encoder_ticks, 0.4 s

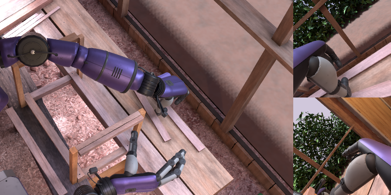R joints 14 27 -18 137 -27 -57 133, 784 -315 256, 87 50 -1, 50 -86 4, 168, tips 26 -19 216, 37 182 218, 7 183 219, -22 184 213, -49 181 180. L joints 109 -16 -136 39 96 -44 66, 1056 -120 41, 7 0 -100, -100 0 -7, 27, tips 29 -45 196, 28 -119 198, 11 -76 130, -17 -71 116, -37 -68 104. Torso joints 284. Camera 176 -742 1644, 42 37 -83, 79 -59 13
2209,2355,1843,3606,1738,1403,3557,168,26,-19,216,37,182,218,7,183,219,-22,184,213,-49,181,180,3282,1860,499,2489,3143,1543,2797,27,29,-45,196,28,-119,198,11,-76,130,-17,-71,116,-37,-68,104,284

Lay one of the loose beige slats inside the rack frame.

2209,2356,1843,3606,1738,1403,3557,168,26,-18,216,37,182,218,7,183,219,-22,184,213,-49,181,180,3271,1859,498,2482,3134,1546,2799,27,28,-45,196,28,-119,198,11,-76,130,-18,-71,116,-37,-69,104,284
